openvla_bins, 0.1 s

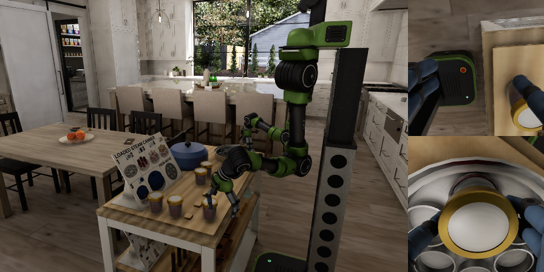R 308 83 1894, 2 97 26, 23 24 -94, 57, tips 0 -37 145, 12 37 147, -12 37 147. L 70 288 1025, 2 96 28, -84 -14 52, 83, tips 0 51 146, 12 -50 146, -12 -49 146. Base. Camera 1516, 0 -96 -29

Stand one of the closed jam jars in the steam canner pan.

128 129 128 128 128 128 120 128 127 128 128 130 127 128 130 127 128 128 128 128 128 128 170 128 128 128 128 128 128 128 128 128 128 128 128
